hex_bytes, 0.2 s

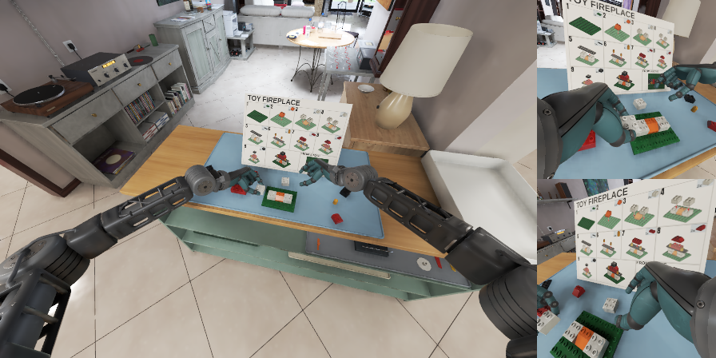R 132 540 443, -68 73 4, 8 1 100, 31, tips 15 15 124, 15 79 125, 6 44 74, -10 40 66. L -36 548 395, 67 73 -17, -25 0 -97, 14, tips 15 -27 124, 15 -67 125, 7 -44 63, -10 -43 56. Base. Camera 617, 0 78 63, 100 0 0

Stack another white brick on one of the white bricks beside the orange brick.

800800800800800800ACE8008008008008008008008008008008008008DB7C28FA8198007EBFFF800800800800800800800800800800800800800800800
